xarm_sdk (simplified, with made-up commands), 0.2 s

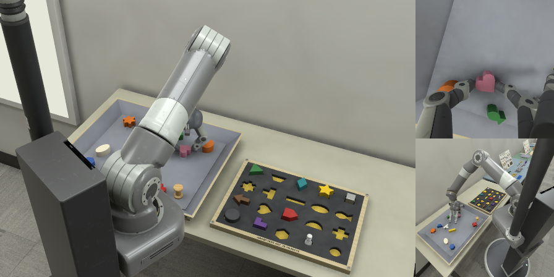R 518 360 846, -3 2 -100, -75 66 4, 41, tips 0 -33 176, 30 125 157, 0 31 178, -30 125 157. Base. Camera -369 -734 2042, 52 57 -64, 75 -66 2
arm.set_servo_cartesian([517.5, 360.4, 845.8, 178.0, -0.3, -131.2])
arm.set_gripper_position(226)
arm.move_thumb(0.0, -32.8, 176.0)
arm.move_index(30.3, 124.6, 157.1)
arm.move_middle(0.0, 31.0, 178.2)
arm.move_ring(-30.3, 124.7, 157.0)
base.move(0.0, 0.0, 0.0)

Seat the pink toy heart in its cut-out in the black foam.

arm.set_servo_cartesian([518.1, 359.6, 856.0, 178.0, -0.3, -131.4])
arm.set_gripper_position(135)
arm.move_thumb(0.0, -28.3, 175.0)
arm.move_index(30.3, 117.0, 163.7)
arm.move_middle(0.0, 22.3, 176.1)
arm.move_ring(-30.3, 117.6, 163.1)
